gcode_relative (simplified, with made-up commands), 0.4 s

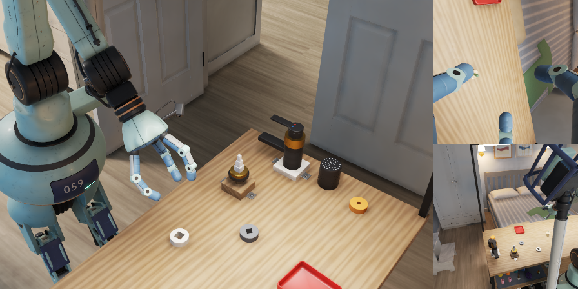R 504 4 337, 67 5 -74, 61 -62 50, 77, tips 0 -49 147, 39 23 147, -39 23 147. Base. Camera 1133 -479 1084, -56 53 -64, 69 72 0

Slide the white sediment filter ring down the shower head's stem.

G91 G1 X-23.0 Y23.6 Z-72.3 A-11.7 B-3.9 C12.7 S59.8
M100 (thumb) 0.0 7.1 -1.1
M100 (index) -9.8 -5.4 -2.2
M100 (middle) 9.8 -5.4 -2.2
